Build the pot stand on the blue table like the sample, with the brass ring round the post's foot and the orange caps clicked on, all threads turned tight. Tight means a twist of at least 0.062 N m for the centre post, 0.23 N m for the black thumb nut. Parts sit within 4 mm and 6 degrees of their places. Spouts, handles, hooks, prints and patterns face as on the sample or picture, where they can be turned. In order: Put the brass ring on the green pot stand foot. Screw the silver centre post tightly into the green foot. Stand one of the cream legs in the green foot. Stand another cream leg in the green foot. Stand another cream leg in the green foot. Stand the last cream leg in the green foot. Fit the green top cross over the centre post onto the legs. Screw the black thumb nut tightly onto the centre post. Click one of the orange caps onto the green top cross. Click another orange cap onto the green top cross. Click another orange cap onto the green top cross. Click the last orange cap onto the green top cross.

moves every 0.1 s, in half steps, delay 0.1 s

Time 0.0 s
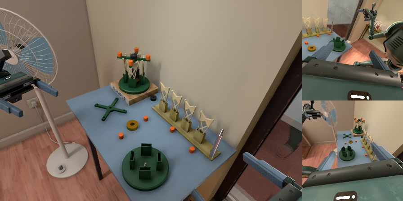C540 R536580294460528587584474547110e539628211 L426589350590521462464484408110e344622319

hold
R500496500 L500496500
R500484500e500484500 L500484500e500484500
R500468500e500466500 L500466500e500466500
R500454500e503454501 L500452500e501454502
R500448500e505450502 L500448500e500452504
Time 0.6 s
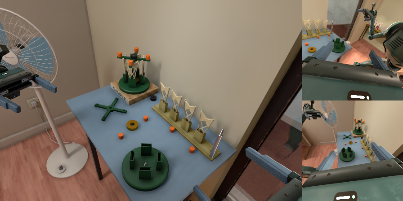C540 R536574294460528587584474547110e539622211 L426582350590521462464484408110e344616320

R500450500e504452503 L500452500e499454503
R500454500e501456502 L500456500e500456500
R500458500e500458500 L500458500e500458500
R500460500e499460498 L500460500e500458500
R500460500e499460498 L500460500e500460500
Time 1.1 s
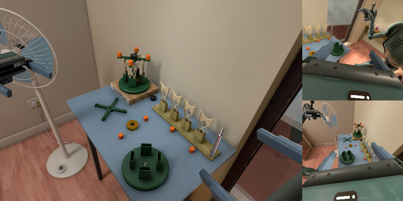C540 R536562294460528587584474547110e540610211 L426570350590521462464484408110e343604320

R500462500e497462499 L500464500e501462497
R500474500e491470496 L500474500e501466493
R500490500 L500488500e502482495
hold
R500500500
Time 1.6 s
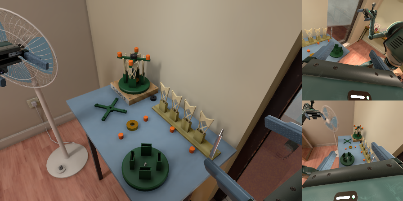C540 R536556294460528587584474547110e538604211 L426565350590521462464484408110e344597319

hold
hold
B501501499
B507506493
B517514484
B527521475
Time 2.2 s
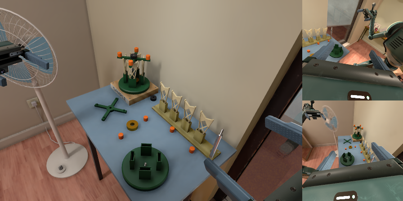C540 R536556294461528588585474546110e538604212 L427564352589521460463484408110e345597325

B531524472
B528522474
B519515482
B508506492
L499498496
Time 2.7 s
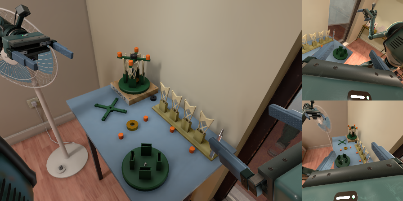C540 R541556303469529591588474539110e536604219 L437565370586521453456484412110e352597346

B500499500
B501501498
B503502497
B504503497
B504504496
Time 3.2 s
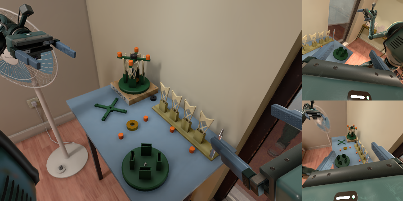C540 R541556303469528591589474538110e536604220 L438565370586521453455484412110e353597348

B505504496
B505504495
B506505495
B506505494
B507506493
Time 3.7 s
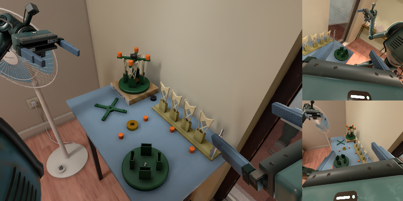C540 R542556304471528591589474537110e535604221 L440565373585521451454484413110e355597353

B508506493
B508506493
B508506492
B508507492
B508507492
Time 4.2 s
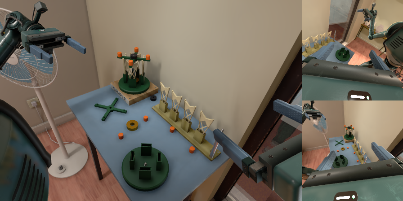C540 R544556306473528592590474534110e535604224 L444565378583521449451484414110e358597360

B509507492
B509507492
B509507492
B508507492
B508507492
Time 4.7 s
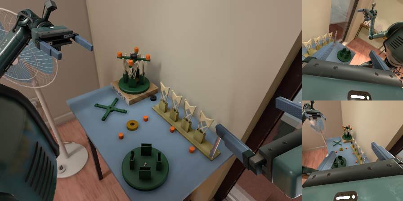C540 R546556309476528593591474532110e534604227 L448565384582521446449484416110e362597368

B508506492
B508506492
B508506493
B507506493
B507505494
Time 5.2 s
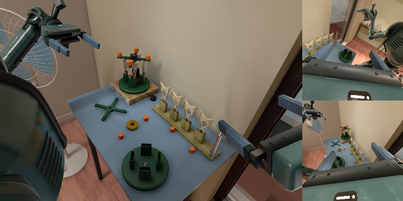C540 R548556311479528593592474529110e534604229 L452565388580521444446484417110e365597375

B506505494
B506505495
B505504495
B504503496
B503503496
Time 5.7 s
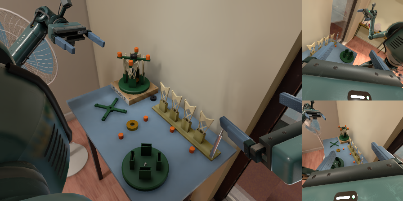C540 R549556313481529594593474527110e534604231 L455565392579521442445484418110e368597380

B503503497
B503502498
hold
B501501499
hold
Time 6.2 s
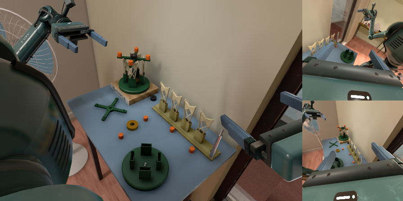C540 R550556313481528594593474526110e534604231 L456565393579521442444484419110e369597382

hold
hold
hold
hold
hold
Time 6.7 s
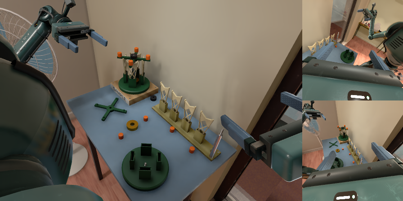C540 R550556313481528594593474526110e533604231 L456565393579521442444484419110e369597382

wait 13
R501510507497494494460 L509520498507500507460
R504520516492486488460 L517542498512500516500
R505528523487480482460 L527562497517502522500
R506532527485476478460 L530572497522502526500
R506536530487474477460 L531578496523502528500
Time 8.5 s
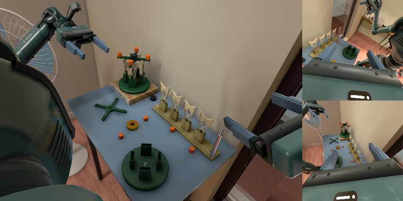C540 R550560317474537589586467538086e537600234 L460574393575536444445485418085e368594385

R506536530485474478460 L531578496523502528500
R507536529485474478464 L531578496524502529500
R509536527484474477500 L530576497524500529500
R507536529485474475500 L530576497523500528500
R507536529487474477500 L530574497523502528500
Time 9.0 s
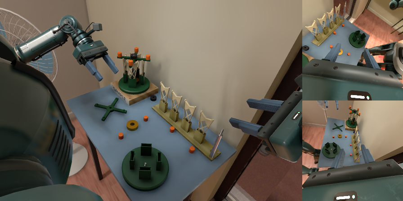C540 R552570325463555575566458563041e543594241 L468595392561565454448489416070e370586392

R507536529485474478500e522468524 L530574497524502529500
R509536527484474477500e525462518 L530574497524500529500
R510536526484476477500e525458515 L530574497523500528500
R510536526487476477500e520462522 L528574498523502528500
R510534526487474477500e516464529 L528574498523502528500
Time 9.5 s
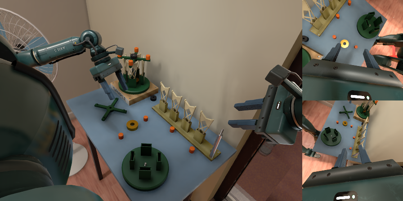C540 R554580332461572557539457581036e549584247 L476615391540587470449493414070e385590397

R509536527485474478500e516462532 L528574498523502528500
R512536527484474477500e513464534 L527572500523502528500
R512536527485474475500e508470541 L527572500524502529500
R512534527487474477500e507466540 L526570498523500528500
R512534527487476477500e505466538 L523568498522500526500
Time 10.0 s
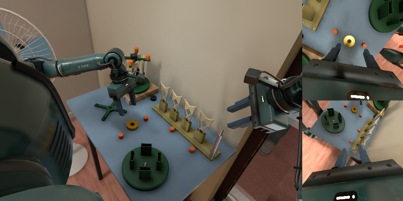C540 R557590339466586537509464593036e552575257 L484635391514598489448498414070e404596396

R514534527487476477500 L516556499518502519500
R513534529485474478500 L508542500512502513500
R512532527484474477500 L503522503
R512534527485474475500 L501506501501500501500
R513534526487474477500 L500500500
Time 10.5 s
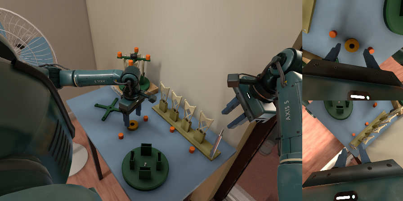C540 R560599346478596517480478596036e551569270 L486646392501600500448500415070e411599394

R514534527487474477500
R513536526485474475500
R513536523485476478500
R509530516489482483500
R507524510495488488500
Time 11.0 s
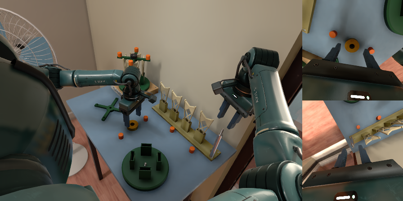C540 R564608353496600501455497589036e547566281 L486646391501600500448501415070e411599394

R503516503497494494500
hold
R500500500
hold
L500502500
L497520503501498501500
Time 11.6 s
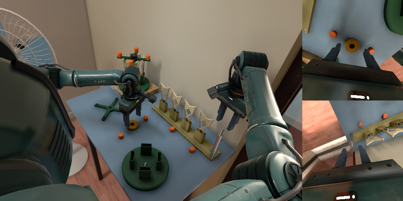C540 R565610353500600499452500588036e547566281 L486646391501600500448500415070e411599394

L494540505
L494548505e496516487
L497544503
L500526500
hold
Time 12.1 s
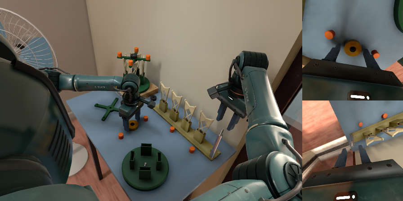C540 R565610353500600500452500588036e547566281 L485656392500600501449500414070e410602392

L501500499
L501500499500500500470
hold
hold
hold
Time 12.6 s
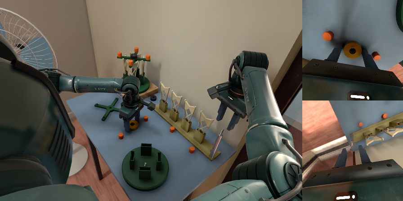C540 R565610353500600500452500588036e547566281 L486656392500600501449501414053e410602392

hold
hold
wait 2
L500474497500502500500
L503450492500504500500
L511432471500506500500
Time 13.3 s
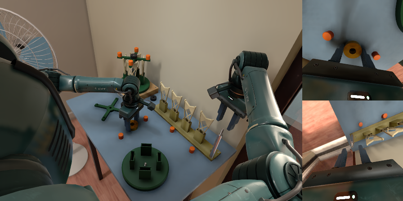C540 R565610353500600499452500588036e547566281 L486653392500600501448501415051e411600393

L518430446499510501500
L524436426500512500500e541484509
L526448416500512500500e549470518
L526456413499510501500e556464516
L526462410499510501500e562468508
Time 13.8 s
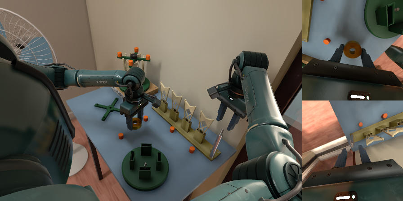C540 R565610353500600499452500588036e547566281 L492636373500600501440500420051e422595396

L529466408497510500500e569464504
L528470406499512499500e572466496
L528482409500510500500e571468489
L526502413500510500500e565486476
L521532432499510501500
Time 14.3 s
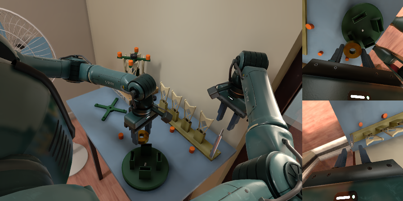C540 R565610353500600500452500588036e547566281 L499631351500600500433500425051e441587393

L513554452497508500500
L507556475499506499500
L505544490499504499500
L500524497
L500508500500502500500
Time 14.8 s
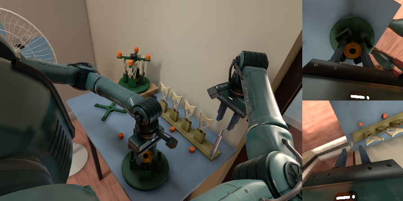C540 R565610353500600500452500588036e547566281 L501643342499600499429499430051e443592388

hold
hold
L500512500501500499500
L500526500
L500536500501500499500
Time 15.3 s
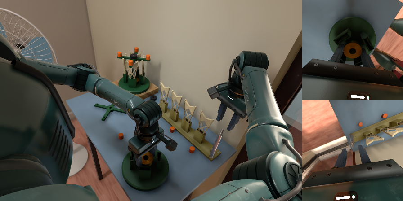C540 R565610353500600500452500588036e547566281 L501645342500600500428500430051e442593388

L500536500
L500524500
hold
hold
R501520499 L500500500500498500510
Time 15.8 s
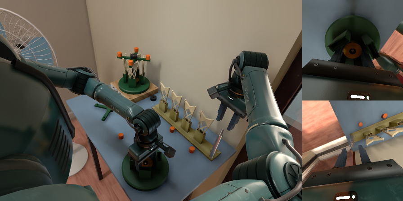C540 R565610353500600500452500588036e547566281 L501652342500600501428501430051e442595387

R503542497 L500500500500498500507
R503554497 L500500500500500500500
R501552499
R500552500
R500552500
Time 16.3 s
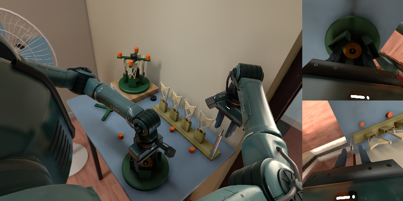C540 R565622353500600499452501588036e545571281 L501651342500600501429501430058e442595387

R500548500
R500540500
R500524500
hold
R500500500
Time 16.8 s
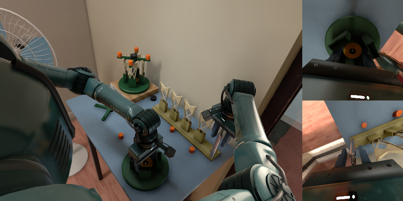C540 R565631353500600499452501588036e544575281 L501651342500600501429501430058e442595387

R500500500500500500472
hold
hold
hold
hold
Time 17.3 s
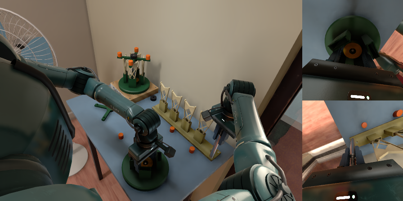C540 R565632353500600499452501588015e544575281 L501651342500600501429501430058e442595387

hold
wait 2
L500474500
L501444501
L500424506499500499500
R500496500 L501418513497502497468
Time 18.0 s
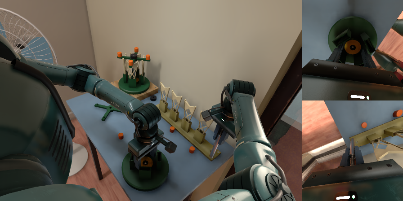C540 R565632353500600499452500588015e544575281 L502642343501600500429501430058e443591389

R497474500500496500500 L501424537495502494500
R490448498500488500500 L503434565492504494500
R469434493500478500500 L502450588490504493500
R444436489500468500500e512494481 L503462598490504493500
R426446484500464500500 L506474604489504491500
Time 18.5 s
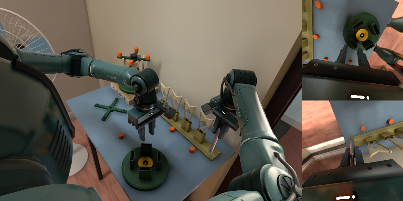C540 R559619352500600500439500579015e547572278 L502626360507599493427500432026e433583400

R413460482499462501500 L508478604491504490500
R407470482499462501500e509490486 L516478603492502491500
R403476480499462501500e510480491 L524474600490504493500
R403478480500464500500e510470496 L540472596489504491500
R403480480499464501500e506472503 L553470587491504490500
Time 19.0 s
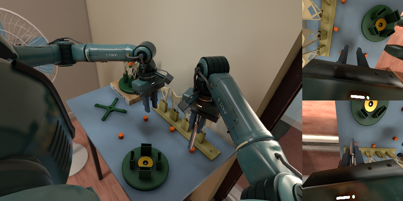C540 R535611347501600500416501555015e549568274 L507619387515597483424500435026e426577405

R403480480499462501500e504466510 L571470571492504491500
R403484480499462501500e499474517 L584470559492504491500
R404496482499462501500 L589474546492504491500
R407514485500462503500 L583480537492502491500
R423540487501464501500 L560496524495502494500
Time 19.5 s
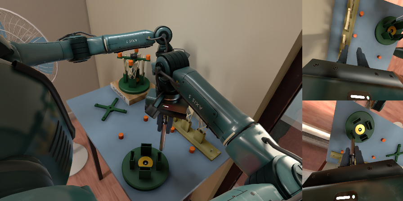C540 R510609342500600499403500523015e548565279 L528611403522594474422501437026e443570400

R444562489500466500500 L533510513
R469562493500474500500 L513512505
R489550500500482500500 L504504502
R500528500 L501500499500500500500
hold
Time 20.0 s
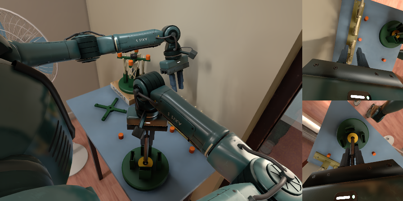C540 R502622341500600499400500502015e546571281 L532612404523593473422501437026e448569397

R500500500
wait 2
R500510500
R499522501
R499532501
R500532500501506501500
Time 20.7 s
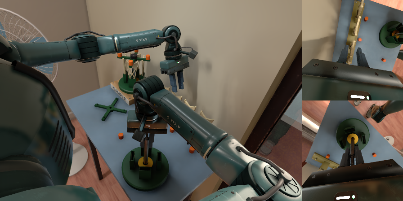C540 R502625341500600500400500502015e545573280 L532612404523593473422501437026e448569397

R500520500501544501500
R500508500500586500500
R500506500499610501500e489532494
R500506500499614501500
R500506500499614501500
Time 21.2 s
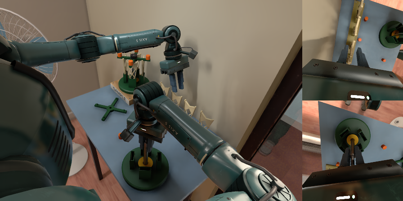C540 R502628341500600500426500568015e544578279 L532612404523593473422501437026e448569397

R500506500499614501500
R500506500499614501500e486534494
R500506500499614501500e490524495
R500506500499614501500e497510497
R500506500499614501500
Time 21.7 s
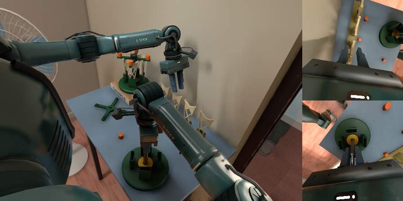C540 R502628341500600500509500600015e542583278 L532612404523593473422501437026e448569397

R500506500499614501500e500502497
R500506500500614503500
R500506500500614503500e501498499
R500506500499614501500
R500506500499614501500e499502499
